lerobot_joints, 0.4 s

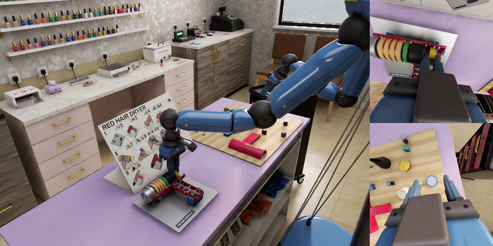R joints 5 2 118 0 -90 0, 533 -255 159, 50 -5 -86, -9 -100 0, 60. L joints 35 38 55 0 -93 -35, 549 545 81, 0 1 -100, 0 -100 -1, 13. Torso joints 762. Base. Camera -43 1165 730, 57 -68 -46, -78 -63 -4
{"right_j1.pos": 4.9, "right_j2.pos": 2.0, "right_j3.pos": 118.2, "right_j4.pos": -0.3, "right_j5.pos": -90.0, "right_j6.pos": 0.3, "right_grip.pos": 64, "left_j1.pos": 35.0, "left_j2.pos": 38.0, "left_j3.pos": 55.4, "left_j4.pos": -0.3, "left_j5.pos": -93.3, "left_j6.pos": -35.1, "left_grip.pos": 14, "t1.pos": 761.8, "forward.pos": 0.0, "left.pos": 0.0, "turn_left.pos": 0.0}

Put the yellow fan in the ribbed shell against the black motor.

{"right_j1.pos": 4.8, "right_j2.pos": 2.0, "right_j3.pos": 118.2, "right_j4.pos": -0.4, "right_j5.pos": -90.0, "right_j6.pos": 0.3, "right_grip.pos": 64, "left_j1.pos": 35.0, "left_j2.pos": 37.9, "left_j3.pos": 55.5, "left_j4.pos": -0.3, "left_j5.pos": -93.3, "left_j6.pos": -35.1, "left_grip.pos": 30, "t1.pos": 761.8, "forward.pos": 0.0, "left.pos": 0.0, "turn_left.pos": 0.0}
